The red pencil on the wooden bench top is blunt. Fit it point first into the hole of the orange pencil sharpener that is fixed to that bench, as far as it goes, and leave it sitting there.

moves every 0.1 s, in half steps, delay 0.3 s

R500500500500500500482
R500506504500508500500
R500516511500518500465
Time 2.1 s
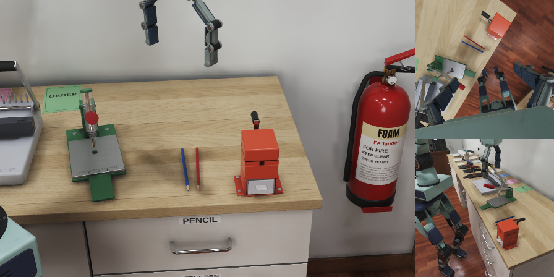C533 R481619512500600499575500434138e423531450

R504532519500534500500
R506544524500550500469
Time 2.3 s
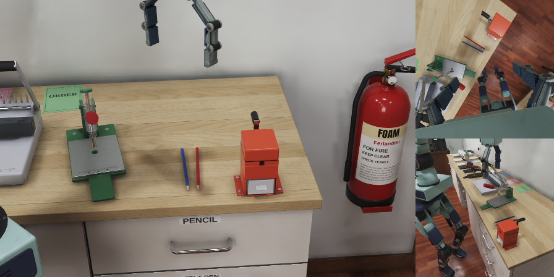C533 R481619512500600499575500434133e423531450

R506554528500562500500
R504562534502572501472
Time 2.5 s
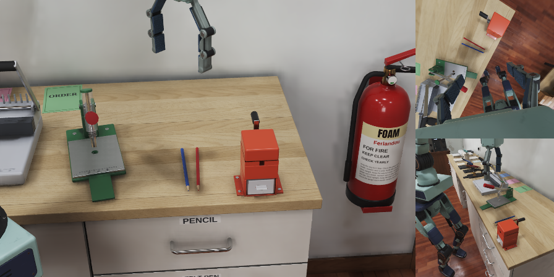C533 R481622514500600499568500427108e424531451

R506568534502578501500
R507570533500580500470
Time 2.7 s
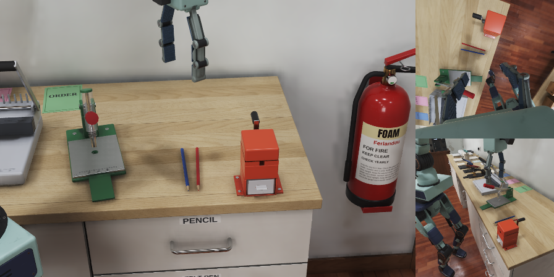C533 R482627517499600499551499414089e425533454

R507572533500582500500
R507572533501580498472
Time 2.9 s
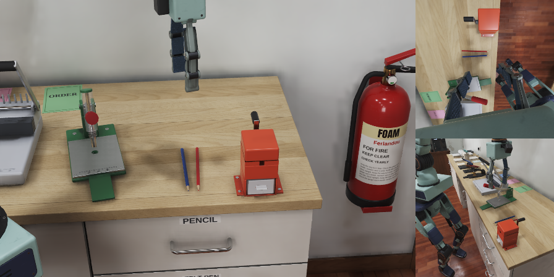C533 R482634521499600500525500403073e427535458

R508574531501580498500
R508574529503578499500
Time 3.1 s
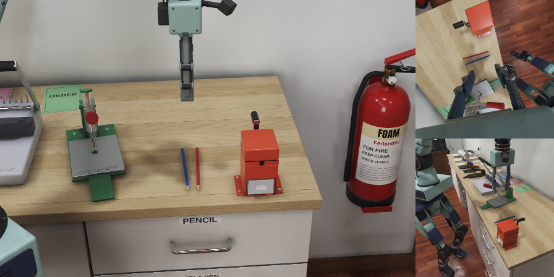C533 R483642524499600499495499400052e429538464

R508576529503580499500
R506576530500580500500
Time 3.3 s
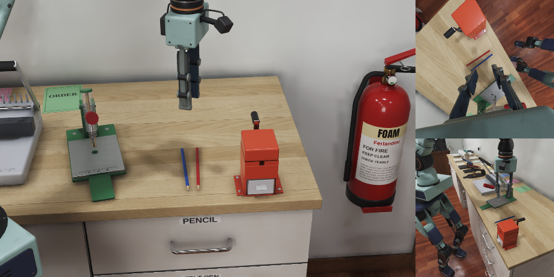C533 R484650528499600499465499406037e430542469

R504580529500578500500
R506584528503576499500
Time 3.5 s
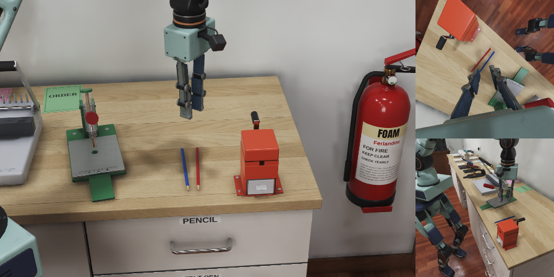C533 R485658531499600500439499421030e431546475

R506580524503568499500
R506572519501556498500
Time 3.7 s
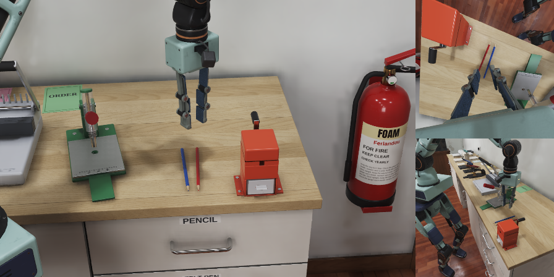C533 R485667534499600499418499443030e432551481

R503558514501544498500
R501544509503530499500
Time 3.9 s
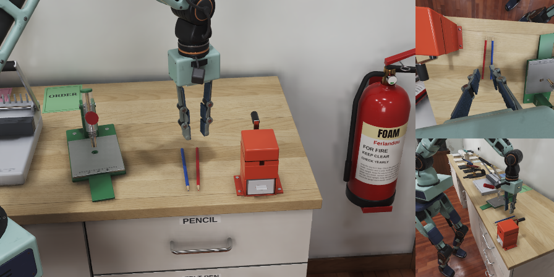C533 R486676537499600500405499468030e433557487

R500522504503514499500
R500510500
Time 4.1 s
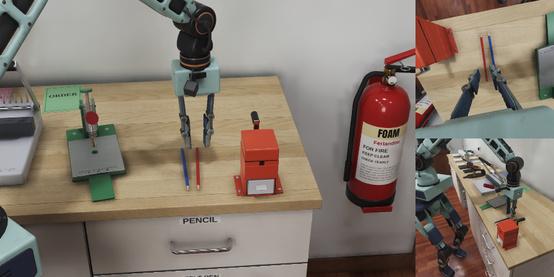C533 R487684539499600500401499487030e433562491

hold
R500500500500500500500
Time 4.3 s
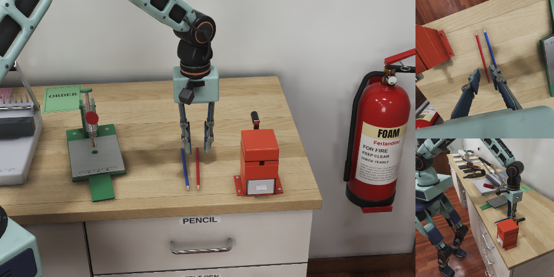C533 R487688540500600501400500497030e433565494

hold
R500500500500500500494
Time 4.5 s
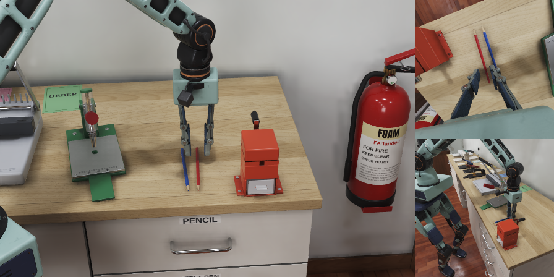C533 R487688540500600501400500497030e434566494

R500508500
R498520499500500500486
R497526501
R498526499
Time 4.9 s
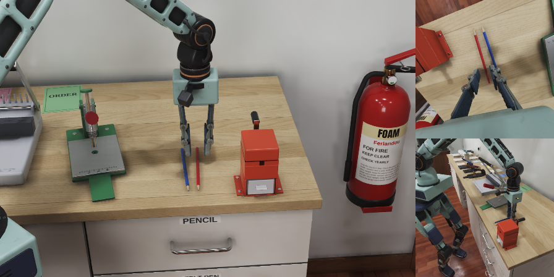C533 R487688540500600501400500497030e434566494

R500522500
R500518500
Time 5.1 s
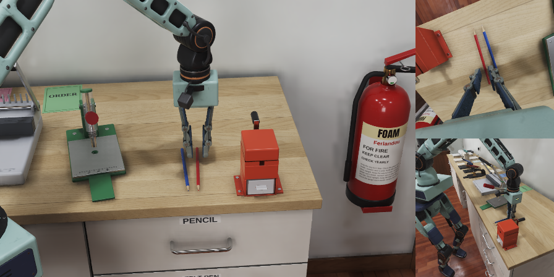C533 R487690540500600501400500497018e434567495

R500512500
hold
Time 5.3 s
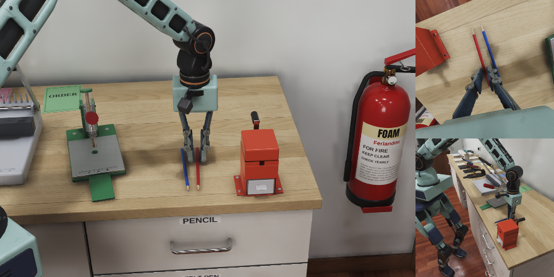C533 R486693540500600501400500497016e434569495

R500504500500500500492
hold
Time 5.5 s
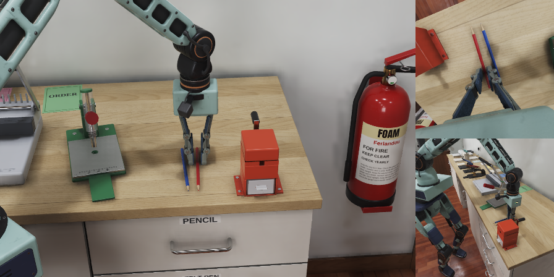C533 R486695540500600501400500497016e435570496

hold
hold
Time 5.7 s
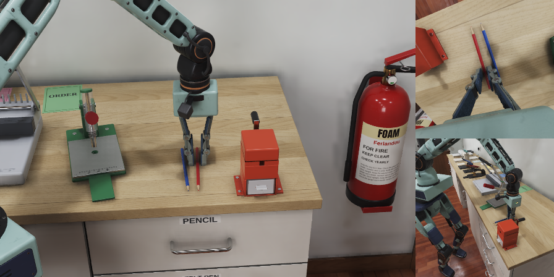C533 R486695540500600501400500497016e435570496

R500502500
hold
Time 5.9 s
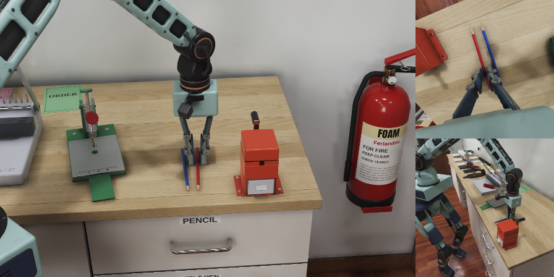C533 R486696540499600501400499498011e435570496

R500502500500500500497
hold
hold
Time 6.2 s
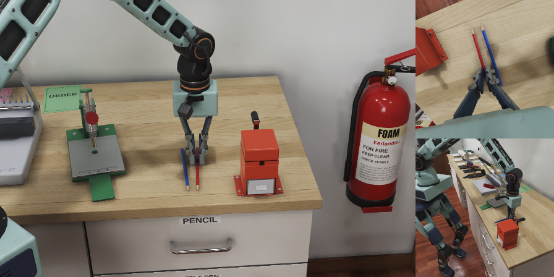C533 R486696540500600501400500498008e435570496

R500484496
R501464487500498500500
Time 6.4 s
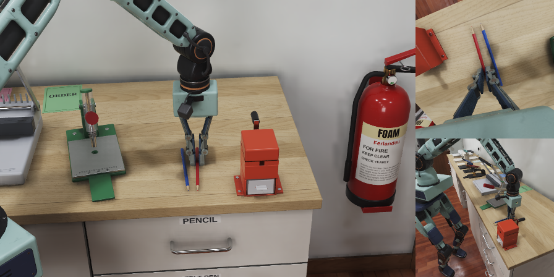C533 R486696540500600501400500498007e435570496

R507446471500486500500
R514440452500472500500
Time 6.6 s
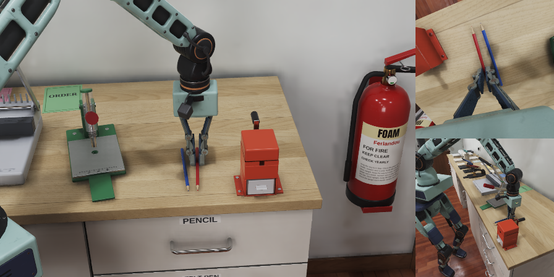C533 R486696540500600501400500498007e435570496

R522446436498450499500
R525456428498434499500
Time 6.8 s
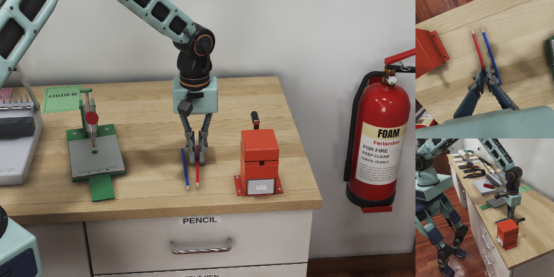C533 R486692539500600501400500497007e434567495

R526468426500424500500
R528476427499420502500
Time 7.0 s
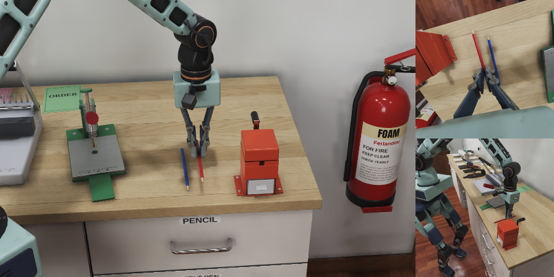C533 R488686534500600501401500487007e434561490

R527482433497420501500
R526486437498420499500
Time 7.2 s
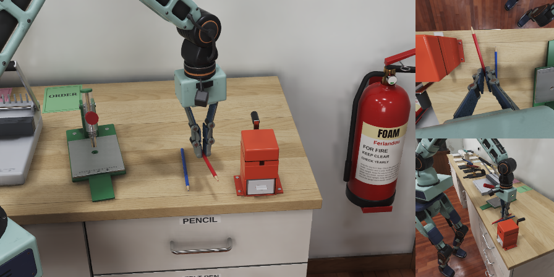C533 R490681526500600501407500463007e436556484

R527488435498418499500
R528492438497420501500
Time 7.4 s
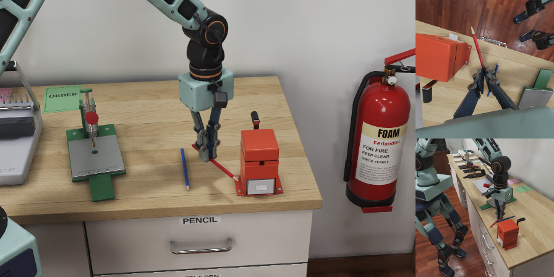C533 R493678518500600501422500437007e440552477

R529494440497418501500
R529496440500418500500
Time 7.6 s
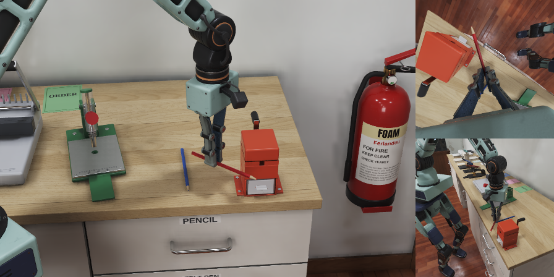C533 R496676511500600501445500416007e442550472

R528496442500418500500
R528498444500418500500
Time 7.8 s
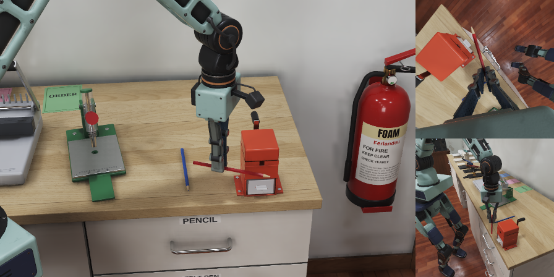C533 R499675504500600500473500404007e445548466

R529498447498418499500
R531500447498418499500
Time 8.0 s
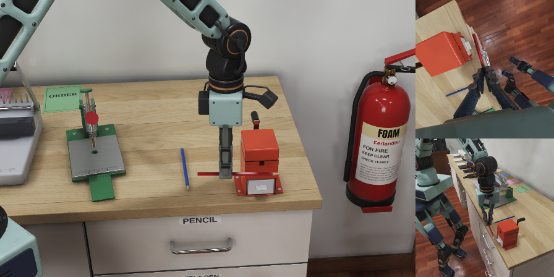C533 R502675497500600500504500400007e448547461

R531500452500418500500
R530502454499418502500
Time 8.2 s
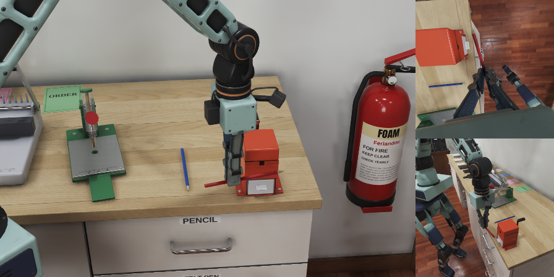C533 R505675491499600500534500406007e451547456

R533502459500418500500e529512451
R535504464500418500500
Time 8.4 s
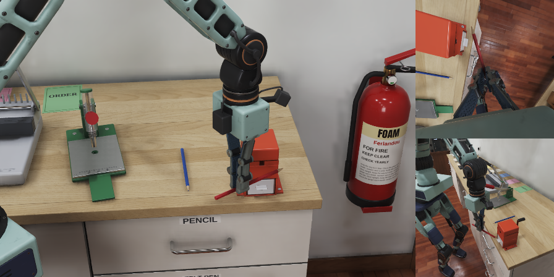C533 R509674485500600499562499421007e453547451

R535504475498428499500
R533504491499440497500
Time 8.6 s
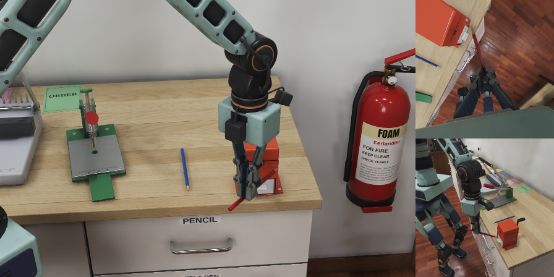C533 R512674480499600499583500444007e456547446

R527504508501460498500
R520502516500478500500
